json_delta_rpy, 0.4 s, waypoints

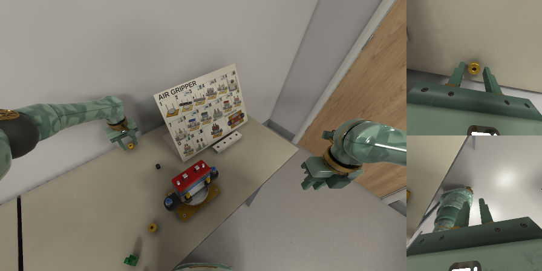R 339 -321 142, 0 0 -100, 1 -100 0, 23. L 583 332 30, 0 0 -100, -62 78 1, 42. Base. Head 0 48. Camera 131 0 594, 67 0 -74, 0 -100 0

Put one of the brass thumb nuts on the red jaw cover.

{"right": {"position": {"x": 0.0, "y": -0.1, "z": 0.0}, "rotation": {"roll": 0.2, "pitch": 0.1, "yaw": -0.1}}, "left": {"position": {"x": 0.5, "y": 0.1, "z": 0.0}, "rotation": {"roll": 0.1, "pitch": -0.2, "yaw": -0.3}, "grip": 0.02}}
